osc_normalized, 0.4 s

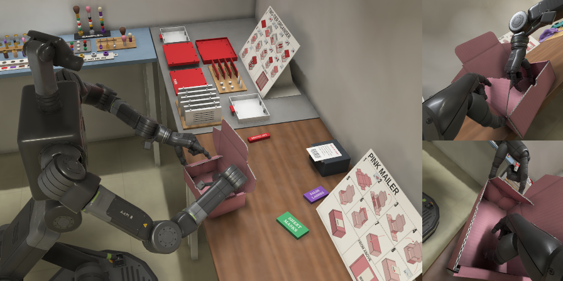R 502 -57 817, 1 1 -100, -1 100 1, 25, tips 15 20 124, 14 77 125, 6 43 73, -9 40 65, -21 39 59. L 448 75 887, 44 -31 -84, -80 28 -52, 57, tips 15 0 125, 15 -99 125, 6 -44 75, -10 -40 65, -21 -39 59. Base. Camera 180 -1197 2088, 19 74 -65, 97 -24 1

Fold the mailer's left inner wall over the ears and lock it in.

[0.003, 0.000, -0.002, 0.000, 0.000, 0.000, 0.41, 0.000, 0.000, 0.000, 0.000, 0.000, 0.000, 0.000, 0.000, 0.000, 0.000, 0.000, 0.000, 0.000, 0.000, 0.000, 0.019, -0.037, -0.034, 0.219, 0.182, -0.064, -0.14, 0.000, 0.000, 0.000, 0.001, 0.028, 0.007, 0.000, 0.000, 0.000, 0.000, 0.000, 0.000, 0.000, 0.000, 0.000, 0.000, 0.000, 0.000]
